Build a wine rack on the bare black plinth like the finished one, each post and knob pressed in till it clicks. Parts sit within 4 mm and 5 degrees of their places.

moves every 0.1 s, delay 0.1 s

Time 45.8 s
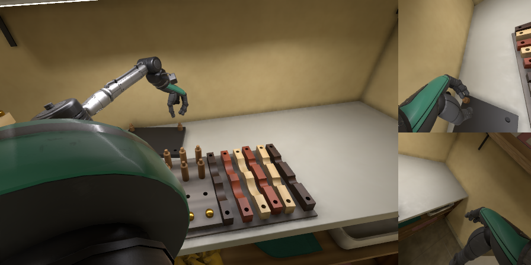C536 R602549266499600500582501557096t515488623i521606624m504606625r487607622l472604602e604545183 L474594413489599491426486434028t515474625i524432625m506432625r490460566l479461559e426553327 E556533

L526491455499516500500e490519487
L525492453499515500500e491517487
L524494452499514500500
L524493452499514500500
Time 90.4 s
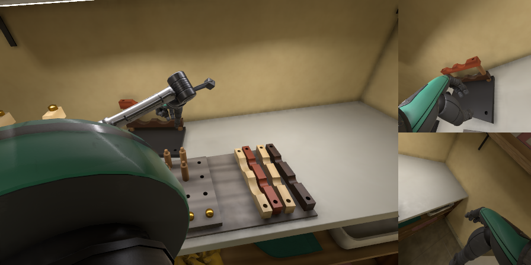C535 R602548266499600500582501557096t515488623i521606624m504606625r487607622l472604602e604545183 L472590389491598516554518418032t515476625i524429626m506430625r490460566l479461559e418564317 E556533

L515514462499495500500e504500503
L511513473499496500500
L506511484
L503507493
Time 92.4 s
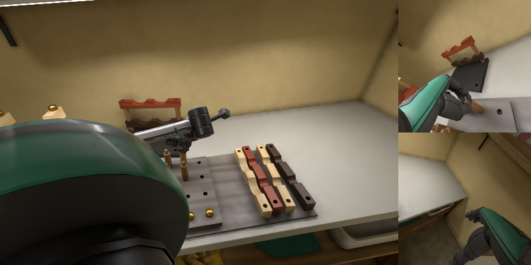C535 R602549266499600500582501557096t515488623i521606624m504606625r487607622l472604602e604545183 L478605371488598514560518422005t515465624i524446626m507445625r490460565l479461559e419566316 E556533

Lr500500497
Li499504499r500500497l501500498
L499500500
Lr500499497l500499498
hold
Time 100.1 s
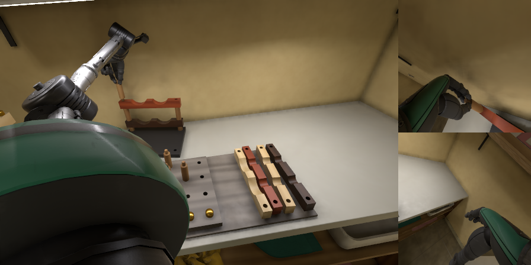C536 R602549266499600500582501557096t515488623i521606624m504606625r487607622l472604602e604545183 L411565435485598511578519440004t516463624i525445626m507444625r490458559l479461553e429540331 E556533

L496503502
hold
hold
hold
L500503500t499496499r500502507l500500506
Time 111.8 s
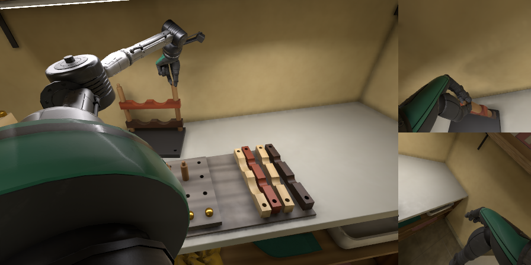C535 R602549266499600501582500557096t515488623i521606624m504606625r487607622l472604602e604545185 L468567435499600505550505413003t516466624i523451625m506446623r490458559l478459554e440532338 E556533

L500500501
L500496500
L500495499
hold
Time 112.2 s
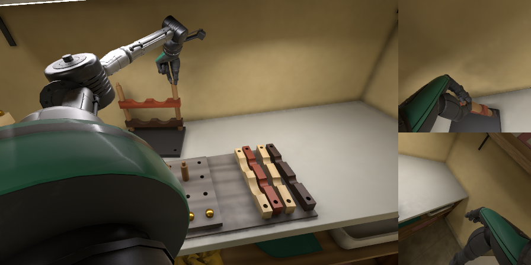C536 R602549266499600500582501557096t515488623i521606624m504606625r487607622l472604602e604545183 L468566433498600503550503414003t516466624i523451625m506445625r490458559l478459554e440531336 E556533

hold
hold
hold
Lt499494499m500505498
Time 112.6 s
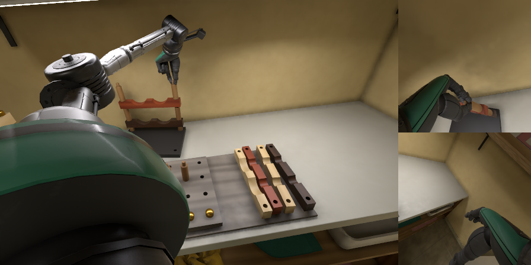C536 R602549266499600500582500557096t515488623i521606624m504606625r487607622l472604602e604545183 L468566434498600503550504414003t516466624i523451625m506445626r490458559l478459554e440531336 E556533

L501499499
L501498499
hold
L501499500
Li500501500m500505497
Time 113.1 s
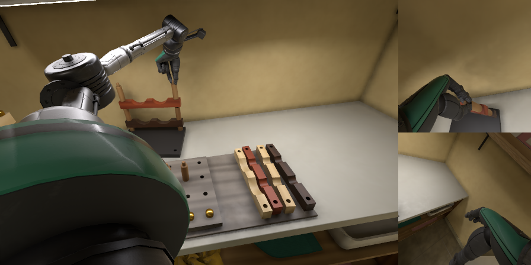C536 R602549266499600500582500557096t515488623i521606624m504606625r487607622l472604602e604545183 L468566434498600503550503414003t516466625i523451625m506445626r490458559l478459554e440531336 E556533

hold
Lt499495499m500504498
L500501500t500498500i500501500m500502500
Lt500501500i500499500m499500500
L500492499t500501500m500499500
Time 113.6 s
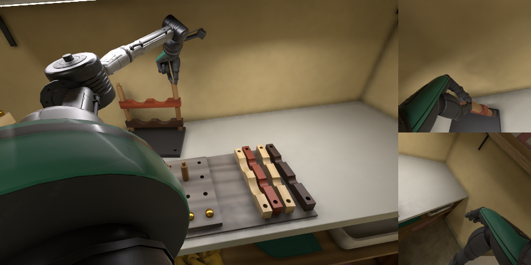C535 R602549266499600500582500557096t515488623i521606624m504606625r487607622l472604602e604545183 L468566434498600503550503414003t516466625i523451625m507445626r490458559l478459554e440531336 E556533

L502482497500501500500t500502500i500497500m500498500
L510482487500506500500i501493502m500497500
L518490475500513500500t499505499i501485501m500493499r500500502l500500502
L521500469501517500500t499509499i501480501m500489499r500500503
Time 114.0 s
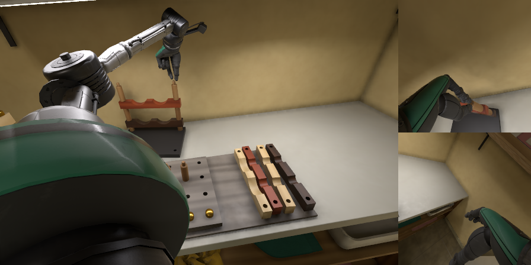C535 R602549266499600500582501557096t515488623i521606624m504606625r487607622l472604602e604545183 L472560430499600503545503411007t516469625i523451625m506442626r490458559l478459554e437532335 E556533

L522507470501518500500t499507499i501483500r500500503
L521513472500518500500t499503500i500490500l500500502
L520518474500518499500r500500502
L519520474500518499500t500499500
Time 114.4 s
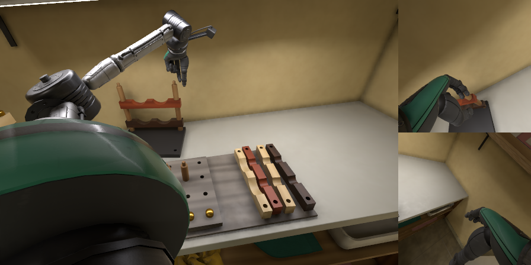C535 R602549266499600500582501557096t515488623i521606624m504606625r487607622l472604602e604545183 L480563419499600505522505403029t515476624i524432626m506432625r490458562l478459556e430539332 E556533

L519519474500519500500r500500502l500500501
L519519475500519500500
L519519475500518499500r500501501
L519519475500518499500r500501502l501502502
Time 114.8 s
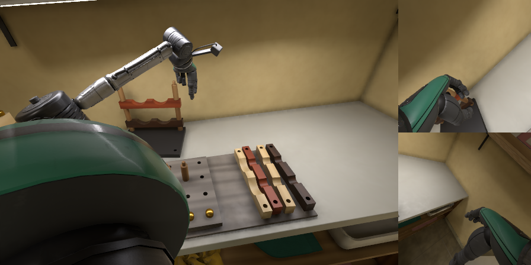C535 R602549266499600500582501557096t515488623i521606624m504606625r487607622l472604602e604545183 L490573406501600506491506401028t515475624i523432626m506432625r490459565l478459558e423549326 E556533

L519519475500518500500
L519519475500518500500l501501501
L519519475500518500500
L520519475500518499500
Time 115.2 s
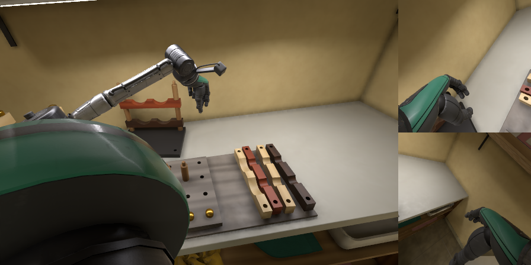C535 R602549266499600500582501557096t515488623i521606624m504606625r487607622l472604602e604545183 L498580397503600506467506406028t515475624i523432626m506432625r490460566l479461559e421553323 E556533

L520519475500518499500e495504494
L519519475500518500500
L519519475500518500500
L520519475500518499500
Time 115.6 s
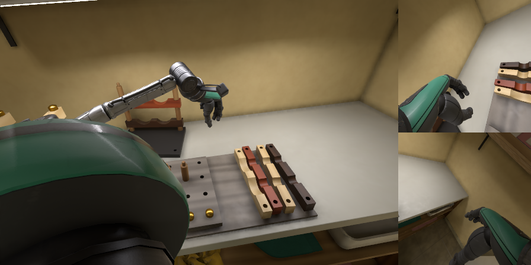C535 R602549266499600500582501557096t515488623i521606624m504606625r487607622l472604602e604545183 L508590384504600505440507420028t515475624i523432626m506432625r490460566l479461559e418556320 E556533

L519519475500518499500
L519519475500519499500
L520519475500519500500
L520518475500518500500
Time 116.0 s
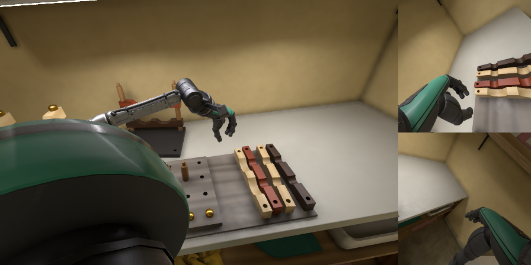C535 R602549266499600500582500557096t515488623i521606624m504606625r487607622l472604602e604545183 L516597375506600504423508437028t515475624i523432626m506432625r490460566l479461559e418557320 E556533

L520518475500518499500e503492506
L519519475500518499500
L519519475500518499500
L519517476500517499500
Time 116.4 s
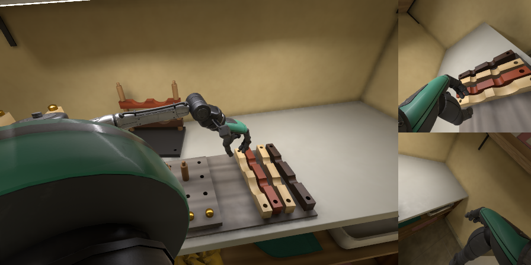C536 R602548266499600500582501557096t515488623i521606624m504606625r487607622l472604602e604545183 L524605364507600503408508461028t515475624i523432626m506432625r490460566l479461559e420553323 E556533

L517516479500515500500
L512514484500511500500
L508511490500507499500
L504507495
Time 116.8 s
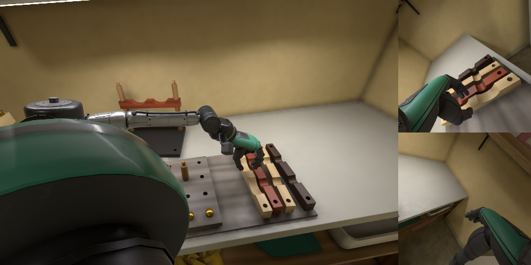C536 R602548266499600500582500557096t515488623i521606624m504606625r487607622l472604602e604545183 L532613354508600502402508483028t515475624i523432626m506432625r490460566l479461559e426548328 E556533

hold
hold
hold
hold
L498504502499501500500t500502500i500498499m500498500
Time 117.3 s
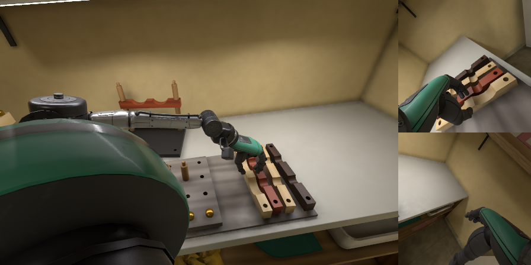C536 R602548266499600500582500557096t515488623i521606624m504606625r487607622l472604602e604545183 L533614354509600502402509485028t515475624i523432626m506432625r490460566l479461559e426547329 E556533

L497508504
L498509503500501499500
L499507501
L496505499
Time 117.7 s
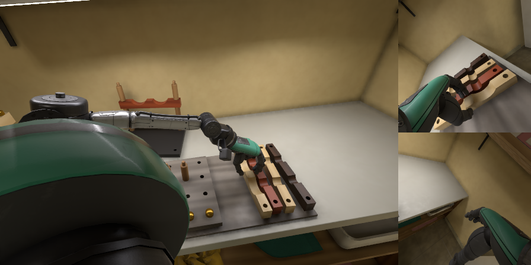C536 R602548266499600500582501557096t515488623i521606624m504606625r487607622l472604602e604545183 L532618355510600501401510486032t515476624i523430625m506430625r490460566l479461559e427547329 E556533

L493504498
L491502498
L491503499i500500501
L494506500
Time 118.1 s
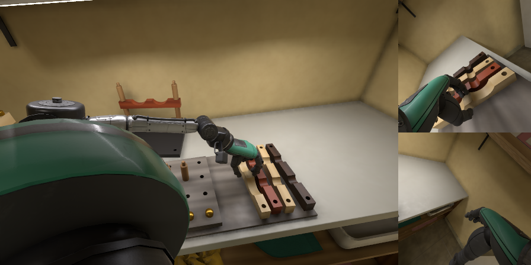C535 R602548266499600500582501557096t515488623i521606624m504606625r487607622l472604602e604545183 L530618354510599501402510486033t515477624i523429625m506429625r490460566l479461559e424550327 E556533

L497509500i501501501m500501501
L498509500499500502500m500502501
hold
hold
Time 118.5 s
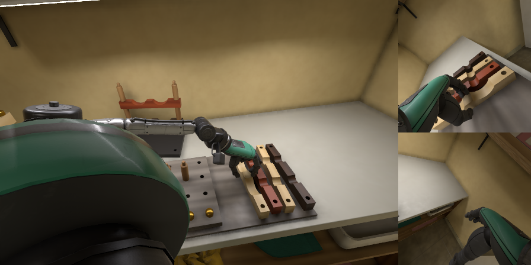C535 R602548266499600500582500557096t515488623i521606624m504606625r487607622l472604602e604545184 L529619355511599501402511486032t515477624i524430626m506429625r490460566l479461559e424550327 E556533

hold
L496500499
L496492500i500500499e496501497
L498492500e498498499
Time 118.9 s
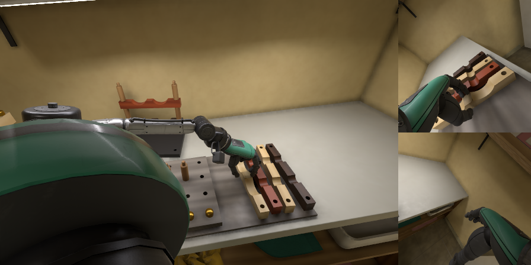C535 R602548266499600500582501557096t515488623i521606624m504606625r487607622l472604602e604545183 L528618354510599501401510486032t515477624i524430626m507429626r490460566l479461559e423551326 E556533

hold
hold
Lm500499500
L501500500
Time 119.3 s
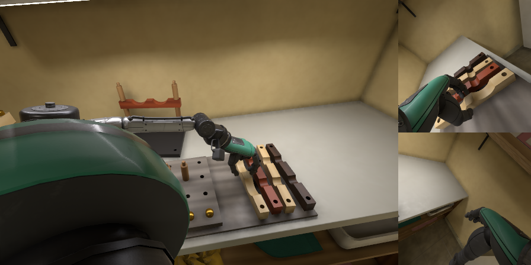C535 R602548266499600500582500557096t515488623i521606624m504606625r487607622l472604602e604545183 L528616354509600500401509486032t515477624i524430625m506430626r490460566l479461559e423551325 E556533

L505502500501499500500
L508504499501498500500
L506506499
L501507500
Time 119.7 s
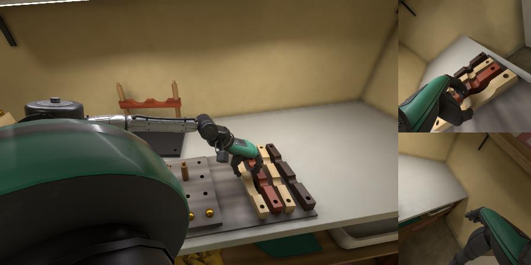C536 R602548266499600500582500557096t515488623i521606624m504606625r487607622l472604602e604545183 L530618354509600502402509484032t515477624i524430625m506429626r490460566l479461559e425548328 E556533

L496505499
L493502499
L495502499
L498504499i500500501
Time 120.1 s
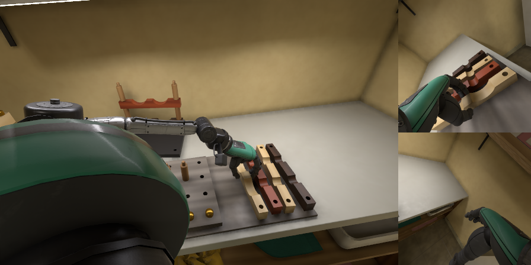C536 R602548266499600500582501557096t515488623i521606624m504606625r487607622l472604602e604545183 L529619354509600502402509484033t515477624i524429625m507429626r490460566l479461559e424549327 E556533

hold
hold
L500500500
hold
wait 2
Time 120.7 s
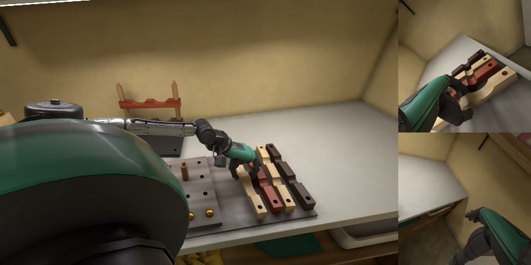C536 R602548266499600500582500557096t515488623i521606624m504606625r487607622l472604602e604545183 L529621354509600501402509484033t515477624i524429626m506429626r490460566l479461559e424549327 E556533

Lt500495500i500507500m500506500
hold
Lt500495500i500502499m500506499
Lt500498500m500506499
Lt500496499i499505499m500503499r500500499
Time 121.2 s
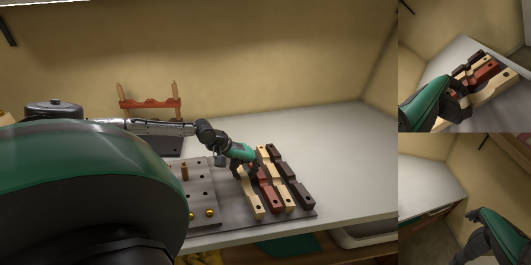C536 R602548266499600500582501557096t515488623i521606624m504606625r487607622l472604602e604545183 L529621354509600501402509484024t515473625i524434626m507434626r490460566l479461559e424549327 E556533

Lt501490497i499509499m499505498r500500497l500500498
Lt502483495i499511498m499508497
Lt502482495r500500497l501500497
Li498510497m500508497r500500497
Ll501499498
